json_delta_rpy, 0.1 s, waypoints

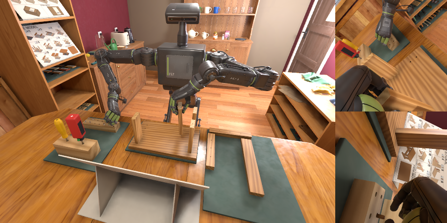R 445 -338 837, 69 -37 -62, 49 87 2, 6, tips 18 32 106, 18 62 108, 6 43 73, -9 40 66, -21 39 60. L 430 68 982, 8 0 -100, -1 100 0, 11, tips 15 -33 124, 19 -60 126, 4 -58 126, -13 -56 121, -28 -53 109. Base. Camera 1055 164 1397, -81 -20 -56, -24 97 0

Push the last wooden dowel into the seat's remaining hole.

{"right": {"position": {"x": 0.0, "y": -0.1, "z": 0.4}, "rotation": {"roll": -0.5, "pitch": 0.2, "yaw": 0.0}, "grip": 0.05, "thumb": {"thumb_x": -0.1, "thumb_y": -0.1, "thumb_z": -0.4}, "index": {"index_x": 0.0, "index_y": -0.1, "index_z": -0.1}, "middle": {"middle_x": 0.0, "middle_y": 0.1, "middle_z": 0.8}, "little": {"little_x": 0.2, "little_y": 0.0, "little_z": 0.1}}, "left": {"position": {"x": -0.2, "y": -0.3, "z": 0.3}, "rotation": {"roll": -0.2, "pitch": 0.1, "yaw": 0.3}, "grip": 0.01, "thumb": {"thumb_x": -1.1, "thumb_y": -34.3, "thumb_z": -17.3}, "index": {"index_x": -0.1, "index_y": 22.8, "index_z": -9.8}, "middle": {"middle_x": 0.6, "middle_y": 10.4, "middle_z": -5.2}, "ring": {"ring_x": 1.0, "ring_y": 7.0, "ring_z": -3.0}, "little": {"little_x": 0.3, "little_y": 0.2, "little_z": -0.1}}, "base": {"forward": 0.8, "left": -0.1, "turn_left": 0.0}}
